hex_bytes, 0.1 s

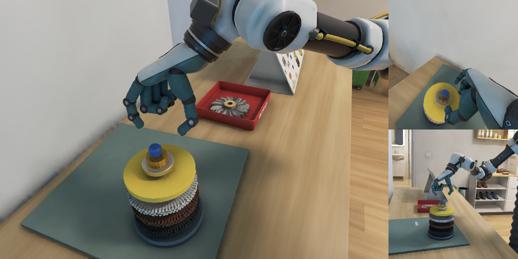R -71 242 313, -12 94 -33, -95 -1 31, 39, tips 14 10 116, 16 84 117, 7 43 74, -10 41 64, -21 39 59. Base. Camera 1250, -4 62 78, 100 6 0

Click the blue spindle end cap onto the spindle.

81479976381075380695B8008008008008008008008008008007FF80E800800800800800800
